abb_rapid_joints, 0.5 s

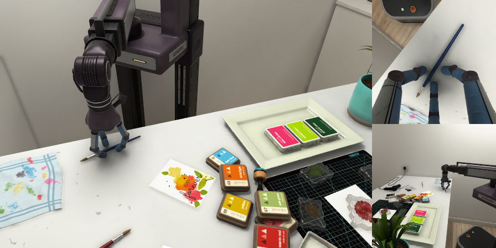R joints -28 40 37 0 -90 -32, 508 242 874, 0 0 -100, 51 86 0, 34, tips 0 -25 146, 21 12 146, -21 12 146. Torso joints 640. Camera 961 681 1442, -72 -31 -62, -42 91 2
MoveAbsJ [-27.8,40.5,37.4,0.1,-90.1,-31.8], vmax, fine, tool0;
g_MoveTo 33.7;
Set_thumb [0.0,-25.1,146.2];
Set_index [21.4,12.4,146.1];
Set_middle [-21.4,12.3,146.1];
Set_torso [640.2];

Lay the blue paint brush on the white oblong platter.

MoveAbsJ [-27.8,41.3,38.3,0.1,-90.2,-31.8], vmax, fine, tool0;
g_MoveTo 6.6;
Set_thumb [0.0,-11.6,141.1];
Set_index [4.8,2.9,138.0];
Set_middle [-4.8,2.7,138.0];
Set_torso [637.0];
